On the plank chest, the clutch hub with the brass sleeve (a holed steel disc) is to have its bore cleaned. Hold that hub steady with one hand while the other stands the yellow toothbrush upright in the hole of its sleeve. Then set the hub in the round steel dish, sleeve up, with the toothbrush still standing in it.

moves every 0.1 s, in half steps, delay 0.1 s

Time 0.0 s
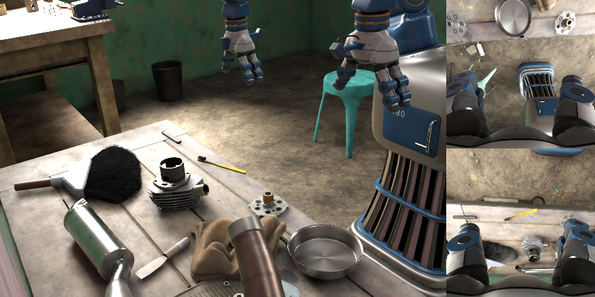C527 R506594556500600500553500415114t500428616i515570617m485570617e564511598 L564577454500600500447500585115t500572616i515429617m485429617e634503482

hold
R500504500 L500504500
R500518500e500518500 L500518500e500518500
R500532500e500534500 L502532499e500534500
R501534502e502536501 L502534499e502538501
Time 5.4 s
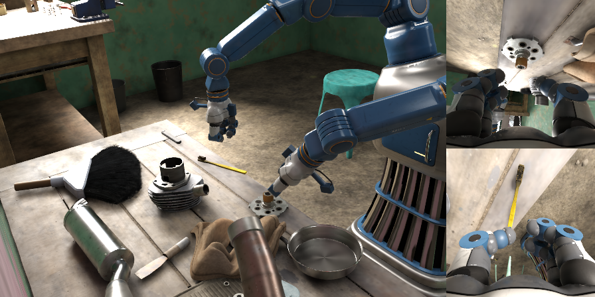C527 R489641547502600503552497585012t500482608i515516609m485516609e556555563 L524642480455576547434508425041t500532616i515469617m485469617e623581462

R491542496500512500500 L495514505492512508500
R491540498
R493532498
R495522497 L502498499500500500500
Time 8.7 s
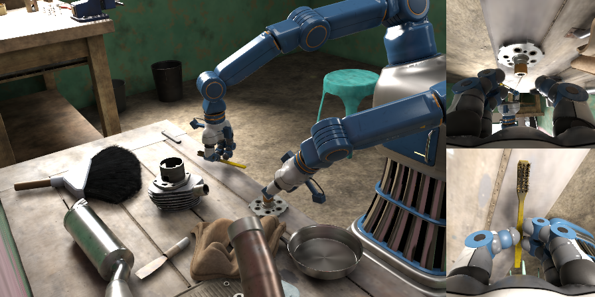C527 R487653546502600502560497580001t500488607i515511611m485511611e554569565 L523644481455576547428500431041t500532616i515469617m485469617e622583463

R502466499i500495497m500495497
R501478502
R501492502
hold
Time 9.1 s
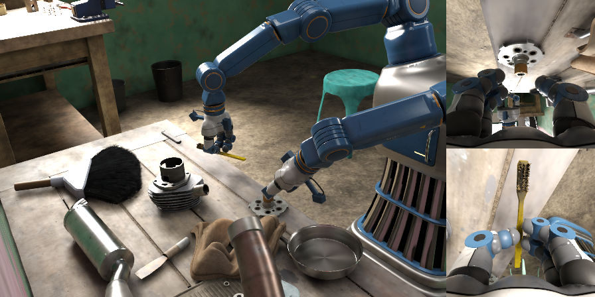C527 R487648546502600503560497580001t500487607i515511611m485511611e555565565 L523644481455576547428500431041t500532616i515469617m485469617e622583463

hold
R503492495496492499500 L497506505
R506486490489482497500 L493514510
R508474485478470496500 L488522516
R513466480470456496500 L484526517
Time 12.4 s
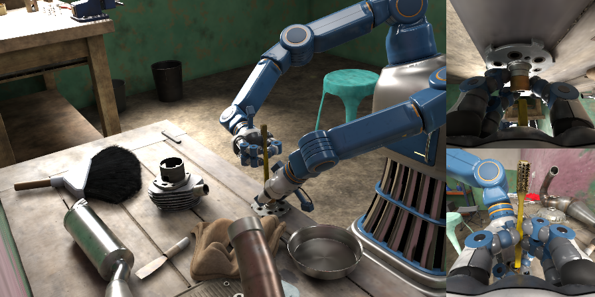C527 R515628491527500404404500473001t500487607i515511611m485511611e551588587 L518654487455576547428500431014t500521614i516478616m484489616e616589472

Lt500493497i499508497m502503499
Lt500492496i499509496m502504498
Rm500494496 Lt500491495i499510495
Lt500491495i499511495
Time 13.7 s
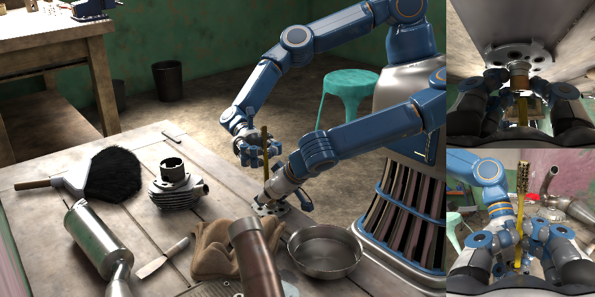C527 R515628491527500404404500473001t500487607i515511611m485511611e550588587 L518654487455576547428500431018t500522614i516476616m484488616e616589472

Lt500508501i499493501m501484501
Li499495501
Lt500503501i499498501
R502500501 L502498499t500501501i500501501
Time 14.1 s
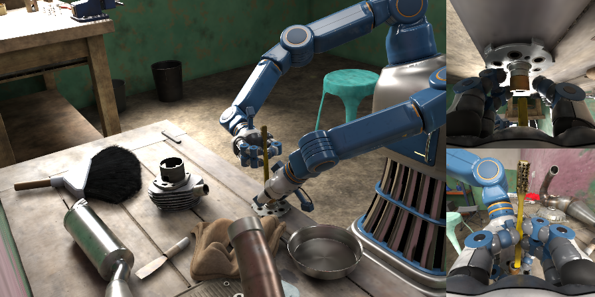C527 R515628491527500404404500473001t500487607i515511611m485511611e550588587 L518654487455576547428500431034t500529615i515471617m485475617e616589472

R508498498 L507498496i500501500
R513496496 L511498495t500501500
L509498495
R504498499
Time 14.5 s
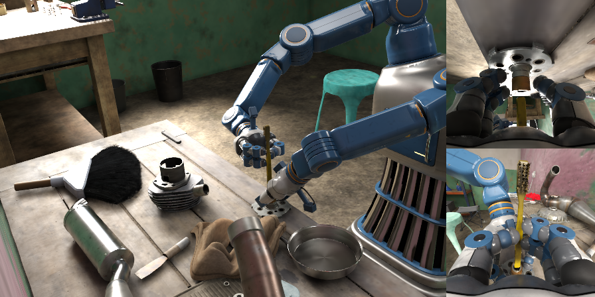C527 R517627490527500404404500473001t500487607i515511611m485511611e550587589 L520653486455576547428500431035t500530616i515472617m485472617e617588470

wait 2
Lt500498500i500502500m500502500
Lt500496500i500504500m500504500
Li500504500
Lt500496500i500504500m500504500
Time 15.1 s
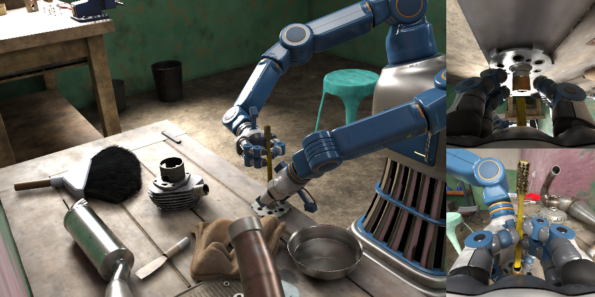C527 R517627490527500404404500473001t500487607i515511611m485511611e550587589 L520653486455576547428500431032t500528616i515474617m485474617e617588470

Lt500496500i500505500m500504500
Lt500496500m500504500
Lt500496500i500505500m500505500
Lt500501500i500505500m500505500
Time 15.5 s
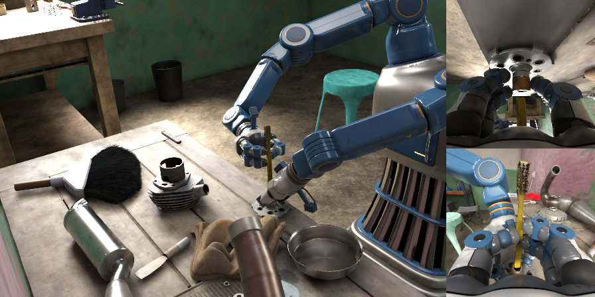C527 R517627490527500404404500473001t500487607i515511611m485511611e550587589 L520653485455576547428500431024t500524616i515478617m485478617e617588470

Li500505500m500505500
Li500501500m500505500
Li500499500m500505500
Li500501500m500501500
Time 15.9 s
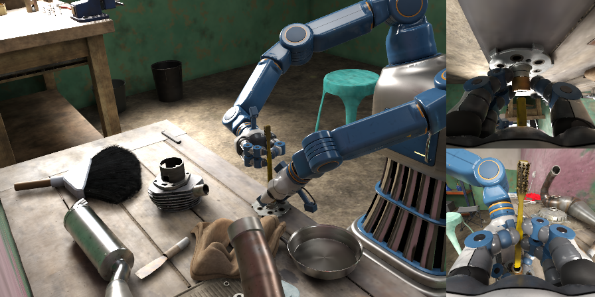C527 R517627490527500404404500473001t500487607i515511611m485511611e550587589 L520653486455576547428500431021t500526616i515481618m484482618e617588470

Lt500494498i500505498m500504498
Lt500490496i500509496m500507495
Lt500494498i500506498m500504497
Lt500494497i500506497m501505497
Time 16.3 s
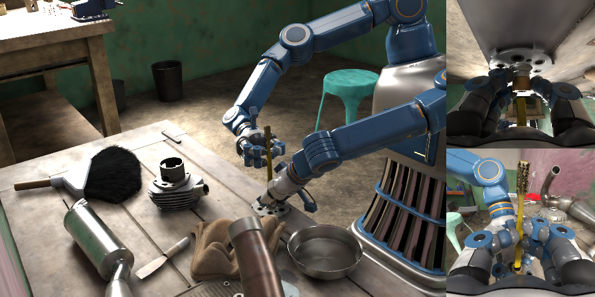C527 R517627490527500404404500473001t500487607i515511611m485511611e550587589 L520653486455576547428500431017t500523615i516482617m484484617e617588470

Lt500493497i499507497m501505497
Lt500492496i499508496m501506497
hold
Lt500490495i499509495m502507496
Li499510495m502508496
Lt500489494i499510494m502508495
L500496500
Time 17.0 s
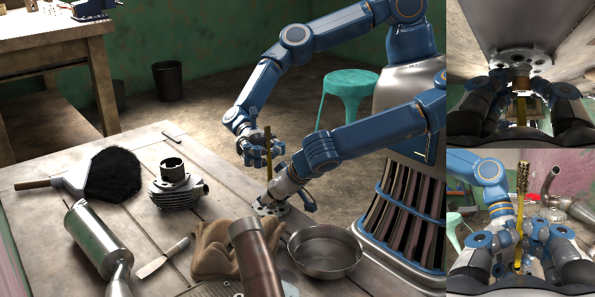C527 R517627490527500404404500473001t500487607i515511611m485511611e550587589 L520653486455576547428500431016t500523615i516483617m484485616e617588470

hold
hold
hold
R499502498
R499506496 Lt500490495i497510495m502507496
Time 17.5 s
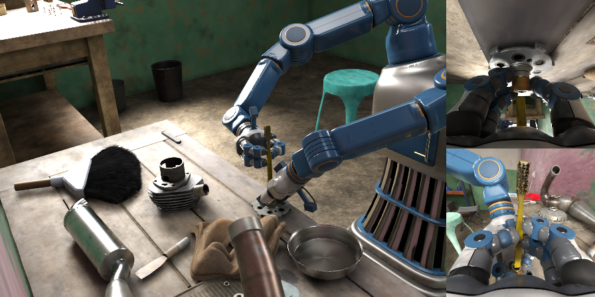C527 R517627490527500404404500473001t500487607i515511611m485511611e550588588 L520653486455576547428500431016t500522614i517483617m484485616e617588470

hold
hold
R502500499
hold
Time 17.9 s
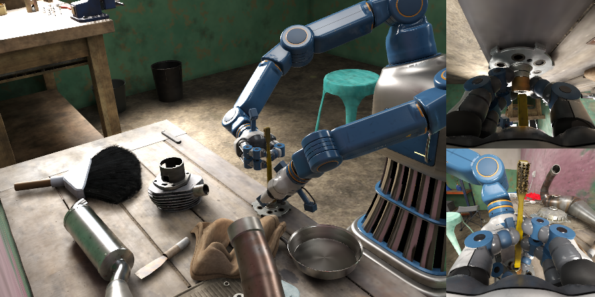C527 R517628489527500404404500473001t500487607i515511611m485511611e551588587 L520653486455576547428500431016t500522614i516483617m484485616e617588470

hold
hold
R502500501
R504500501t500504498i500496498m500494495 Li496511494m503507497
R504500499
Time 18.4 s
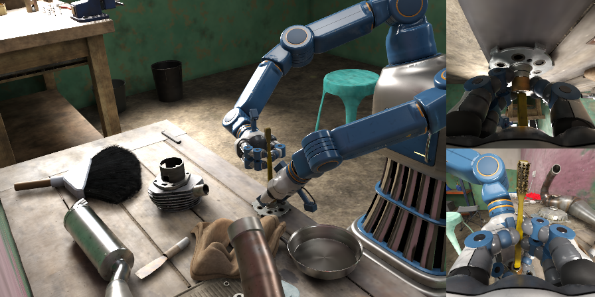C527 R518629489527500404404500473001t500487608i515511611m485511611e550588588 L520653486455576547428500431016t500522614i516483617m484485616e617588470

hold
hold
Rt500505496i500497499m500494497
hold
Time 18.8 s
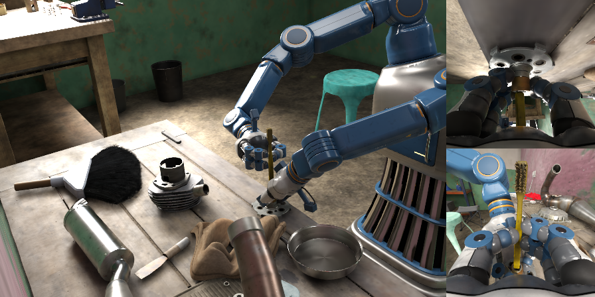C527 R518629489527500404404500473000t500487609i515510611m485510610e551588588 L520653486455576547428500431016t500522614i516483617m484485617e617588470

hold
hold
R500498500
R498498499
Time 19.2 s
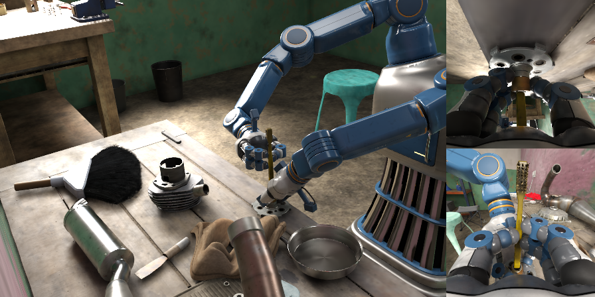C527 R518629489527500404404500473000t500487608i515510612m485510611e551588588 L520653486455576547428500431016t500522614i516483617m484485617e617588470

R499500498
R502502499
R500504500
R500504500
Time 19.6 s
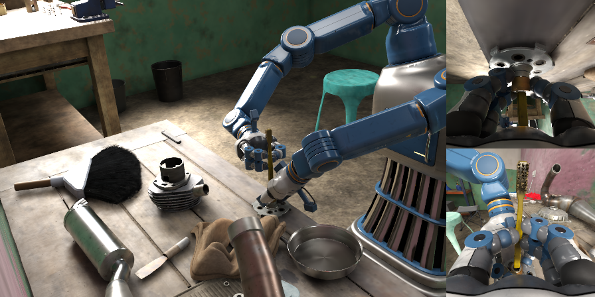C527 R517629489527500404404500473000t500487608i515510612m485510611e551589587 L520653486455576547428500431016t500523614i516483617m484485617e617588470

R500504500
R501504502 Li495511494m504507496
hold
R500502500
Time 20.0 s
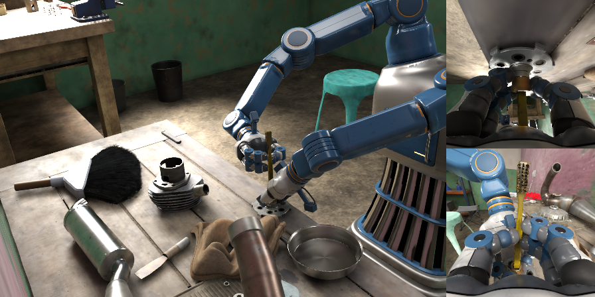C527 R517630489527500404404501473000t500487608i515510612m485510612e551590586 L520653486455576547428500431016t500523614i516483617m484485617e617588470

R500500500
hold
hold
R500504500
R500512500
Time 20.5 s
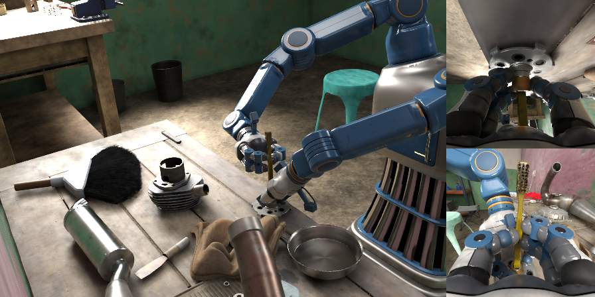C527 R517631489527500404404501473000t500487608i515510612m485510612e551590586 L520653486455576547428500431016t500523614i516483617m484485617e617588470

R502520499
R500524500
R500526500499500502500
R502524499
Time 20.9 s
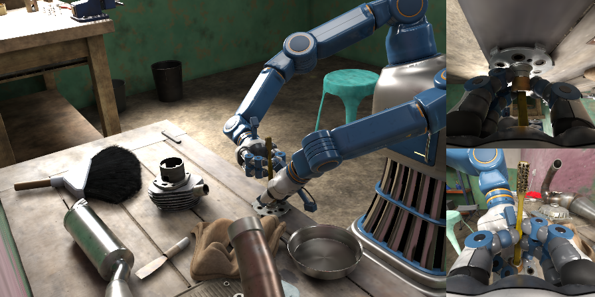C527 R517635489527500404404500473000t500487608i515510612m485510612e553595583 L520653486455576547428500431016t500523614i516483617m484485616e617588470

R502518499
R500512500t500504497m500496497
R501508502t500501499i500499499m500499499
Rt500499500i500501499m500501499
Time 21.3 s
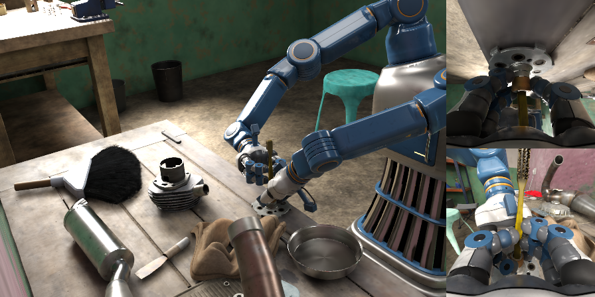C527 R517639489527500404404500473000t500487608i515510612m485510611e555598581 L520653486455576547428500431016t500523615i516483617m484485616e617588470

Rt500498500i500503498m500503498 Li494511494
Rt500498500i500504498m500504499
Rt500497500i500505499m500505499
Rt500494500i500507499m500507499
